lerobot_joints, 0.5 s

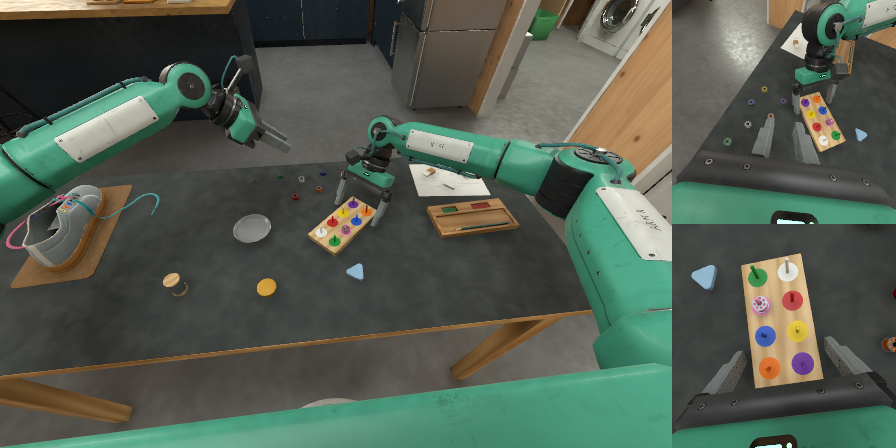R joints 79 30 -91 75 -68 82 -93, 626 -117 19, -33 35 -88, 72 69 0, 110. L joints 83 37 -76 90 103 -57 153, 685 52 200, 19 -69 -70, -97 -26 0, 27. Torso joints 564. Camera 134 -8 551, 65 -7 -76, -11 -99 0
{"right_j1.pos": 79.5, "right_j2.pos": 30.4, "right_j3.pos": -90.6, "right_j4.pos": 75.1, "right_j5.pos": -68.3, "right_j6.pos": 82.1, "right_j7.pos": -92.8, "right_grip.pos": 100, "left_j1.pos": 83.3, "left_j2.pos": 36.6, "left_j3.pos": -76.5, "left_j4.pos": 90.0, "left_j5.pos": 103.3, "left_j6.pos": -57.2, "left_j7.pos": 153.1, "left_grip.pos": 25, "t1.pos": 563.8}

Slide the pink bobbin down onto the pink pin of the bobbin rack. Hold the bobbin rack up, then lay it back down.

{"right_j1.pos": 81.5, "right_j2.pos": 31.0, "right_j3.pos": -89.6, "right_j4.pos": 76.4, "right_j5.pos": -67.3, "right_j6.pos": 84.1, "right_j7.pos": -91.3, "right_grip.pos": 100, "left_j1.pos": 83.3, "left_j2.pos": 36.6, "left_j3.pos": -76.5, "left_j4.pos": 90.0, "left_j5.pos": 103.2, "left_j6.pos": -57.2, "left_j7.pos": 153.1, "left_grip.pos": 25, "t1.pos": 563.9}
